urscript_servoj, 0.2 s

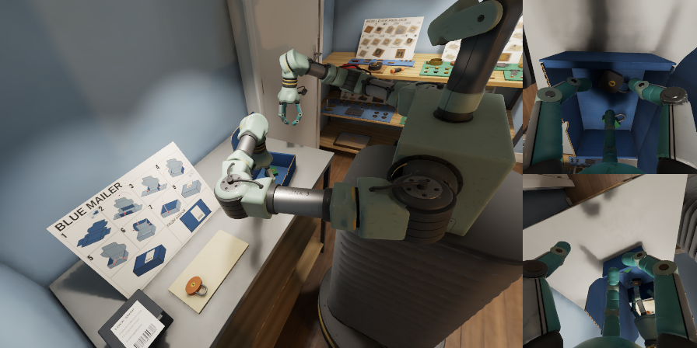R joints 82 39 -59 89 137 -134 -32, 553 -225 170, 5 18 -98, -65 76 10, 55, tips 0 -70 147, 28 12 145, 1 5 142. L joints 84 19 -83 91 123 -117 -28, 517 54 67, 0 0 -100, 74 67 0, 62, tips 0 39 147, 33 -19 146, -34 -20 147. Torso joints 342. Base. Camera 94 582 677, 48 -59 -65, -84 -53 -13
servoj([1.4228, 0.6874, -1.0212, 1.5549, 2.3902, -2.3397, -0.5656]) # right
rq_move(157) # right
set_thumb([0.000, -0.070, 0.147]) # right
set_index([0.028, 0.012, 0.145]) # right
set_middle([0.001, 0.005, 0.142]) # right
servoj([1.4688, 0.3344, -1.4455, 1.5906, 2.1533, -2.0402, -0.4806]) # left
rq_move(144) # left
set_thumb([0.000, 0.039, 0.147]) # left
set_index([0.033, -0.019, 0.146]) # left
set_middle([-0.034, -0.020, 0.147]) # left
set_torso([0.342])
set_base([0.000, 0.000, 0.0000])

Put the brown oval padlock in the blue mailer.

servoj([1.4253, 0.6870, -1.0222, 1.5540, 2.3922, -2.3405, -0.5646]) # right
set_thumb([0.000, -0.069, 0.147]) # right
set_index([0.029, 0.012, 0.146]) # right
set_middle([0.002, 0.005, 0.142]) # right
servoj([1.5677, 0.3717, -1.4411, 1.6395, 2.2862, -2.0951, -0.4490]) # left
rq_move(134) # left
set_thumb([0.000, 0.042, 0.146]) # left
set_index([0.036, -0.021, 0.146]) # left
set_middle([-0.035, -0.021, 0.146]) # left
set_torso([0.341])
set_base([0.000, 0.000, 0.0001])
